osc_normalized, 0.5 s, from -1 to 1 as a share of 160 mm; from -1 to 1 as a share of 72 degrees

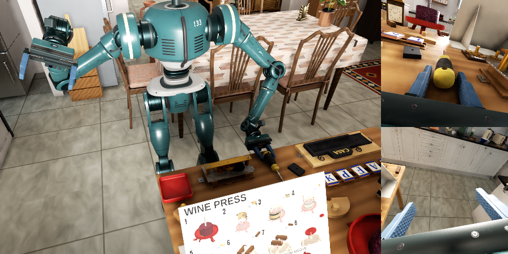R 402 -468 474, 90 -17 -41, 3 -90 43, 110. L 457 278 12, 100 -4 -4, -4 -100 1, 46. Base. Camera 1154 -261 816, -76 21 -61, 28 96 -1

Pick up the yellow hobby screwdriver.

[0.000, 0.000, 0.000, 0.000, 0.000, 0.000, -1.00, 0.109, -0.005, -0.007, 0.000, 0.000, 0.000, 0.89, 0.000, 0.000, 0.000]
